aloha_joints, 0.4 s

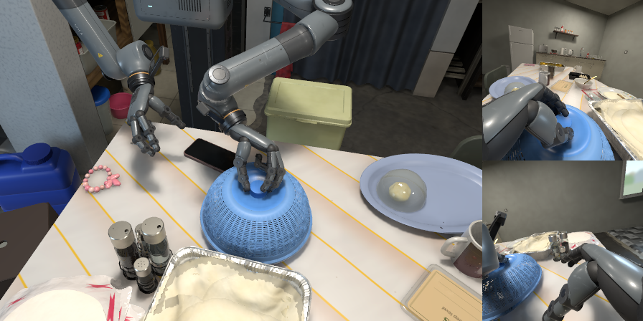R joints 116 31 -136 114 -1 -48 -155, 549 114 879, 25 70 -67, 96 -25 10, 96, tips 17 -11 123, 29 103 124, 6 104 125, -13 40 66. L joints 58 69 -63 101 -160 92 -28, 651 353 876, 72 15 -68, 4 -98 -17, 25, tips 18 -24 123, 25 -61 124, 6 -70 125, -14 -43 57. Torso joints 564. Camera 1163 421 1465, -69 -14 -71, -21 98 1
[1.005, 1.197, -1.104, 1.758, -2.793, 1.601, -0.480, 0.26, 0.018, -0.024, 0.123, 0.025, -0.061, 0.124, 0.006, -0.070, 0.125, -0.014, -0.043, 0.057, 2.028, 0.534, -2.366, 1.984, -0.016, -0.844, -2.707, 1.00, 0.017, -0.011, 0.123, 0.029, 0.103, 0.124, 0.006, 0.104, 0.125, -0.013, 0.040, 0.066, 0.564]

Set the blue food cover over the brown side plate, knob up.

[0.999, 1.175, -1.141, 1.734, -2.810, 1.581, -0.447, 0.11, 0.019, -0.040, 0.119, 0.025, -0.059, 0.124, 0.006, -0.057, 0.121, -0.013, -0.042, 0.056, 2.032, 0.537, -2.366, 1.987, -0.015, -0.842, -2.708, 1.00, 0.017, -0.011, 0.123, 0.029, 0.103, 0.124, 0.006, 0.104, 0.125, -0.013, 0.041, 0.066, 0.562]
